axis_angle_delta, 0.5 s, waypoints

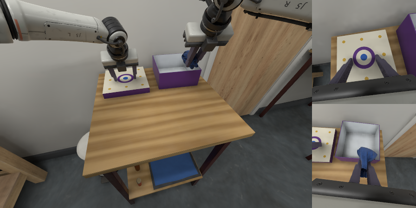R 627 -145 141, 50 6 -86, 11 -99 0, 17. L 676 149 46, 49 11 -86, 22 -97 0, 80. Base. Head 0 44. Camera 152 -1 367, 72 0 -69, 0 -100 0

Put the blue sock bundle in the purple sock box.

right position: 10.0 4.0 -0.2; rotation: -0.02 -0.18 0.98 3.1; gripper: 1.5
left position: -0.3 0.6 2.4; rotation: 0.23 0.93 0.30 0.4
base: 0.0 0.0 0.0
